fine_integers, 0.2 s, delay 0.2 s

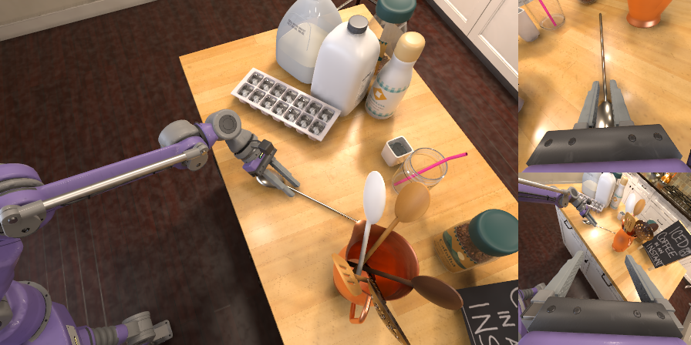R 364 -172 384, 62 54 -58, 75 -63 21, 80. L 684 205 15, 50 -61 -61, -77 -64 0, 19. Camera 503 -85 791, 14 42 -90, 94 -35 -2
36421,-17201,38377,-23118,-12259,-13204,8000,68398,20491,1471,22901,-10720,11198,1939

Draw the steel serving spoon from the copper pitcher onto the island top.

36409,-17212,38378,-23118,-12258,-13205,8000,68263,20578,1692,22908,-10725,11198,2778
